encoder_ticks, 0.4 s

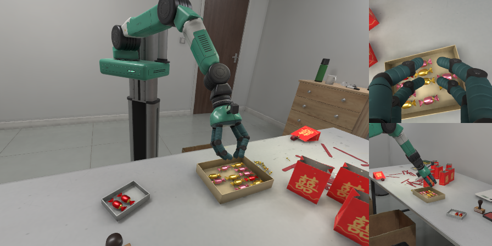R joints -65 70 69 120 -14 -2, 419 653 110, 42 41 -81, 56 -82 -12, 20, tips 18 -18 147, 18 18 147, -18 18 147, -18 -18 147. Torso joints 826. Camera 907 662 393, -87 -31 -39, -36 93 8
1305,2842,2831,3414,1887,2029,20,18,-18,147,18,18,147,-18,18,147,-18,-18,147,826

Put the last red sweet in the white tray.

1261,2909,2730,3538,1914,1862,20,18,-17,147,18,18,147,-18,18,147,-18,-18,147,826
